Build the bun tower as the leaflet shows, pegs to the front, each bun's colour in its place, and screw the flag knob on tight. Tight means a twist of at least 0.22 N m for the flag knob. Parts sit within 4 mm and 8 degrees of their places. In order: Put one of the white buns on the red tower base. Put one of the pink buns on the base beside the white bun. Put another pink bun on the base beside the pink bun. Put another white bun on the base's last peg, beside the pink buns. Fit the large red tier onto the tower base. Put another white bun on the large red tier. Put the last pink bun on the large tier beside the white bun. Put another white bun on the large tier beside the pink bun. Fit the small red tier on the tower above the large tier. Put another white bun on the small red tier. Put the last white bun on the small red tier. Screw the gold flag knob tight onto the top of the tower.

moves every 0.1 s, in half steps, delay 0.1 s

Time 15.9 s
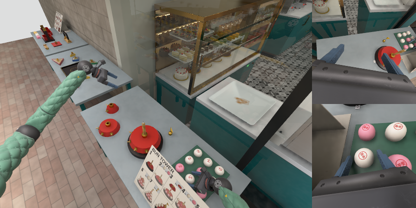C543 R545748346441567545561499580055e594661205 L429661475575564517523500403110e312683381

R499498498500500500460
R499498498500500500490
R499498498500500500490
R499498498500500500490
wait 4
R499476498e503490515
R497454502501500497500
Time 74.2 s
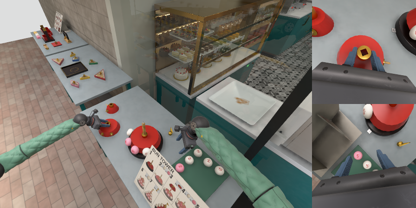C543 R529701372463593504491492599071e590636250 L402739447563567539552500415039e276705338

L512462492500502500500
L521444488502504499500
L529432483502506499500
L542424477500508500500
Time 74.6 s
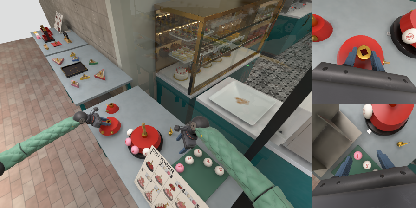C543 R529701372463593504491492599071e590636250 L407730445564567537550500413039e276702341

L553420472500508500500
L561418469502510499500
L566418469501512497500
L567418468499512498500
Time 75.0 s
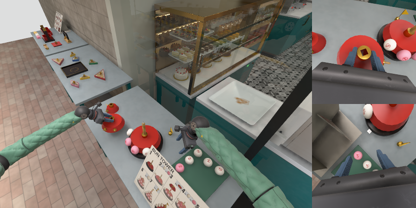C543 R529701372463593504491492599071e590636250 L420713439567567532543500410039e282701349

L564418467500510500500
L564418467502510499500
L564418467502512499500
L564418467500512500500e570506547
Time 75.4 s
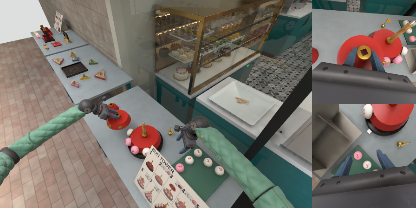C543 R529701372463593504491492599071e590636250 L434696432569567526536500407039e292700358

L566418466500512500500
L566418466502512499500
L566416466501510497500
L564418467499510498500
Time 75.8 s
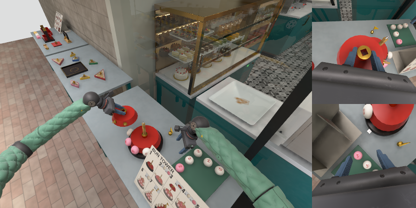C543 R529701372463593504491492599071e590636250 L448679425571567521528500404039e306699368

L566420466500512500500
L566434466502512499500
L564454467502510499500
L562478466500510500500
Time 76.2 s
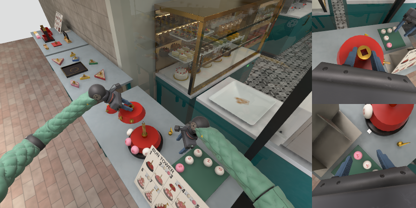C543 R529701372463593504491492599071e590636250 L463666418573567515520500402039e322696377

L558500469499510498500
L551522471501510497500e554528498
L539536476502508499500
L527538482500506500500
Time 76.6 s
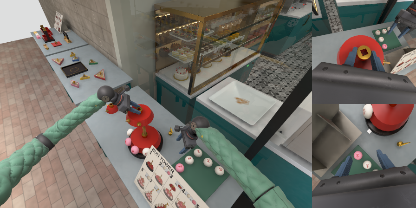C543 R529701372463593504491492599071e590636250 L473669413574567510513500401039e330698377

L515528490
L506514494
hold
hold
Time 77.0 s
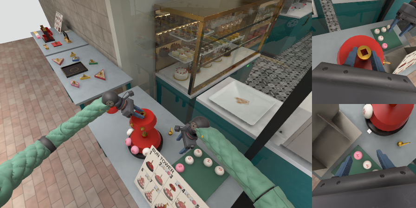C543 R529701372463593504491492599071e590636250 L477675412574567508511500401039e332702376

L499506498
L498518501501500502500
L497526499
L499530498
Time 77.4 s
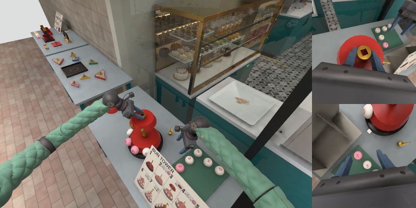C543 R529701372463593504491492599071e590636250 L477679412573568508511500401039e331703375

L499536498
L499542498
L498552497
L498562497
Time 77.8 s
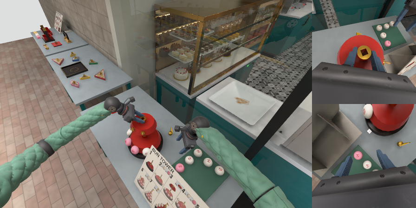C543 R529701372463593504491492599071e590636250 L477690412573568508511500401039e328707371

L499568498
L497572499e500532471
L498562497
L498550497
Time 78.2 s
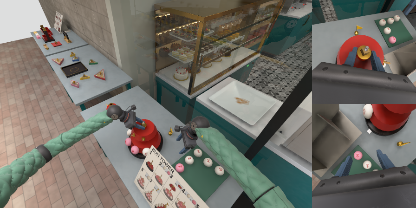C543 R529701372463593504491492599071e590636250 L477705412573568509511500401039e326713365

L499538498
L497522499
L499508498
L499500498
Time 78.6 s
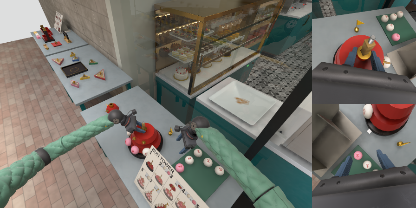C543 R529701372463593504491492599071e590636250 L477712412573567508511500401039e325715363

hold
hold
L499498498500500500517
hold
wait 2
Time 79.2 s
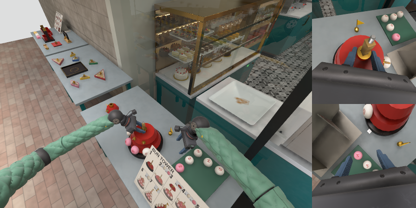C543 R529701372463593504491492599071e590636250 L477712412573568508511500401056e325715363

hold
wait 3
R506508498501506504500 L491484497
R513522498502514506500 L480470499
R519530497502522511500 L470464505
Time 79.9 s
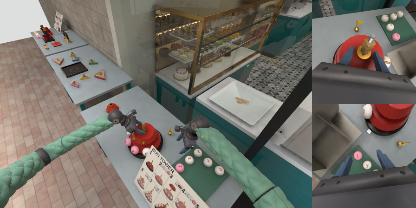C543 R530703372462592506494491599071e590638248 L475710412573567508511500401056e323714363

R522530497503526512500 L461462514
R525534498504530514500 L452460525502498499500
R528538498504534514500 L442458539
R529540497504534517500 L434466549499498498500
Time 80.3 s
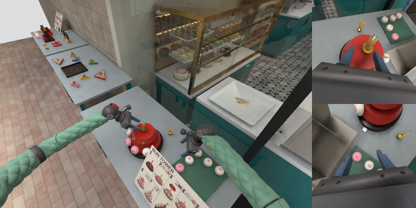C543 R535710372455588517516490598071e592645240 L466702416574567510512501401056e315708365

R531540499504536517500 L429466559499496498500
R531538499504534517500 L430470561500496500500e471478503
R532538498505534518500 L427470567502496499500
R534538497505534518500 L435470572501496497500
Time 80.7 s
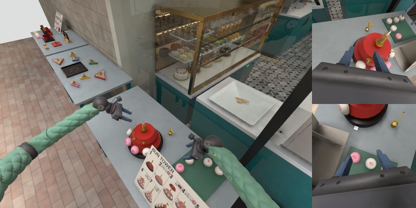C543 R542719373451581531542491590071e593652231 L451696430574567511515500401056e305701365

R534538497504534517500e499530477 L443470576501496497500
R532538498504534517500e498526479 L452470580500496500500
R529540500507534517500 L457470584500496500500
R522540500505530516500 L460470589502494499500
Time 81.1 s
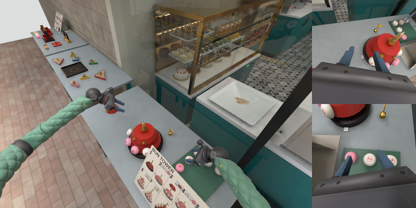C543 R549728372450573546565496576071e593657224 L439690448574566513518500402056e303696369

R514536500505524511500 L466472587
R507532503504518509500 L469472583501496497500
R502528503504512507500 L472476574
R499518503502508503500 L475478564500496500500
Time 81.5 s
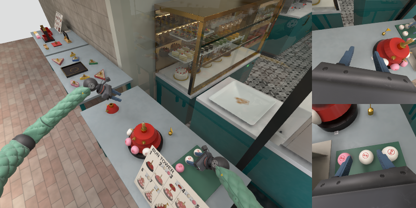C543 R552737373453568556577500564071e592663221 L432684467575564516520500402056e307691374

L481480551
L489488527
L496494505502498499500
hold
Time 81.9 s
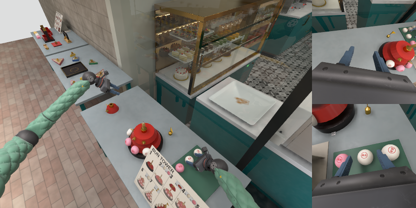C543 R552739374454567558578500562071e592663221 L428682476575565516522500402056e310689376

hold
R497508499
R495520503
R493528507
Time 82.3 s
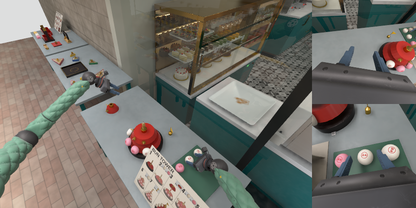C543 R551740374454567558578500562071e592664222 L428682476575564517522500403056e309689376

R493530507
R492526506
R493520504
R497510502
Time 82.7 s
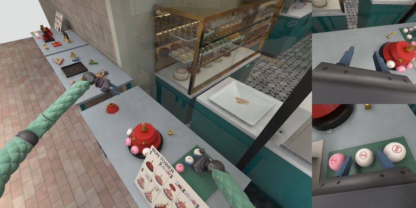C543 R550747376454567558578500562071e590668225 L428682476575564517522500403056e309689376

hold
hold
R499496496502500499460
R501496497502500499460
